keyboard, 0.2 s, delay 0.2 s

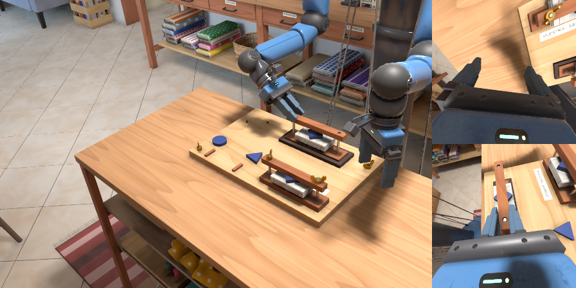R 172 715 1148, 56 58 -59, -72 0 -70, 23. L 305 669 801, -5 100 -6, -20 5 98, 94. Base. Camera 837, -6 57 82, 99 10 0

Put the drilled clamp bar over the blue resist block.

R> f6 x13
